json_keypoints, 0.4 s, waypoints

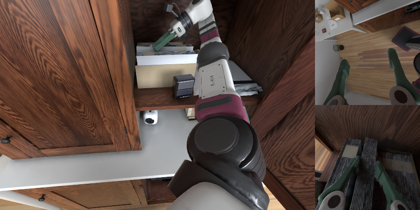R 481 -502 465, 51 58 -63, 69 -72 -11, 36. L 251 286 572, 43 1 -90, -62 -73 -30, 100. Camera 104 -63 682, 46 -54 -70, -76 -65 0
{"right": {"points": [419.7, -572.1, 540.1, 462.3, -481.8, 467.9, 500.6, -522.0, 461.8]}, "left": {"points": [198.8, 285.1, 680.5, 214.0, 242.6, 554.1, 287.9, 329.9, 590.7]}}

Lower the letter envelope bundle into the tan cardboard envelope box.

{"right": {"points": [417.8, -570.2, 530.4, 465.3, -485.0, 457.3, 495.0, -516.2, 453.0]}, "left": {"points": [197.7, 285.9, 680.4, 213.0, 243.3, 554.1, 286.9, 330.6, 590.7]}}
